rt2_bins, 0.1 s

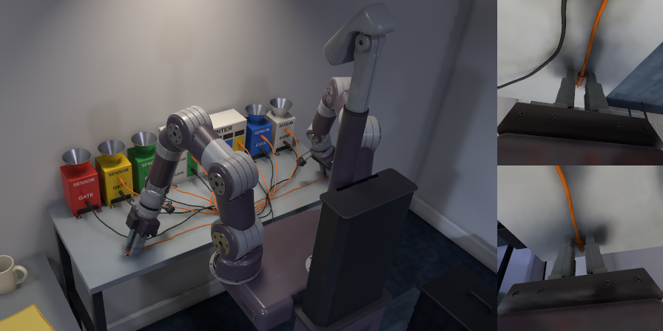R 382 -423 817, 1 -40 -92, 100 3 -1, 20. L 362 343 817, -2 40 -92, -100 -4 0, 20. Base. Camera -717 739 1907, 67 -48 -57, -55 -83 7

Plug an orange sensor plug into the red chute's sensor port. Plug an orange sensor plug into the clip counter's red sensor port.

0 128 128 128 128 127 128 254 128 128 128 129 129 128 255 128 128 128
